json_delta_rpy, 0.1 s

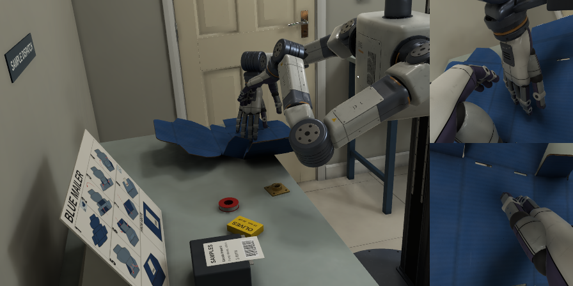R 412 -253 853, -17 -36 -92, 41 82 -39, 26, tips 55 104 74, 26 143 96, 8 146 110, -18 145 97, -40 122 85. L 420 -130 958, 5 -6 -100, -63 77 -7, 96, tips 15 17 120, 21 -111 121, 4 -111 122, -12 -112 119, -28 -109 99. Base. Camera 688 1268 1440, -7 -92 -39, -99 11 -9

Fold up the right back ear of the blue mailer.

{"right": {"position": {"x": 4.4, "y": -26.1, "z": -0.6}, "rotation": {"roll": 1.7, "pitch": -1.6, "yaw": 1.3}, "grip": 0.30, "middle": {"middle_x": -0.6, "middle_y": 1.3, "middle_z": -1.7}}, "left": {"position": {"x": 0.5, "y": -2.2, "z": -9.1}, "rotation": {"roll": 2.9, "pitch": 2.9, "yaw": 4.1}}}
